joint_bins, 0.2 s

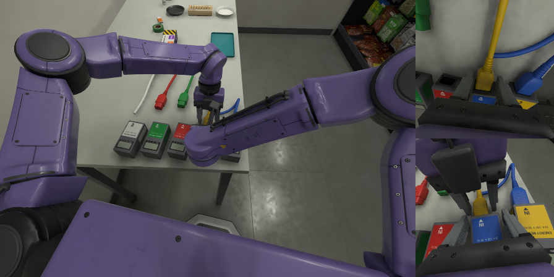R joints 121 -4 59 113 38 79 101, 448 84 41, 71 8 -70, 12 -99 0, 73. L joints 110 25 61 88 95 94 30, 485 95 32, -26 -3 -97, 12 -99 0, 50. Torso joints 640. Camera 116 15 540, 50 11 -86, 22 -98 0

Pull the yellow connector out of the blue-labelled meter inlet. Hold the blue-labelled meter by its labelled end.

128 128 128 128 128 128 128 198 128 128 128 128 128 128 128 135 128
